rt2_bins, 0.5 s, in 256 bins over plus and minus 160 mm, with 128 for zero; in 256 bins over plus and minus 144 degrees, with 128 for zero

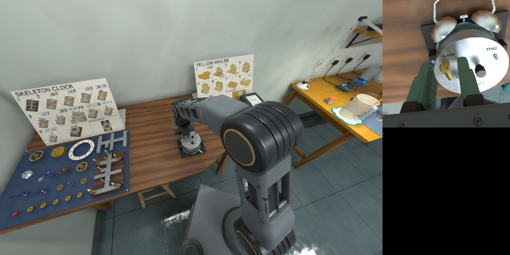R 361 335 99, 0 1 -100, 57 -82 -1, 29. Base. Head 17 52. Camera 12 189 643, 59 18 -79, 29 -96 0

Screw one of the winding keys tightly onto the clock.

0 128 128 128 128 128 128 254 128 128 128 128 128
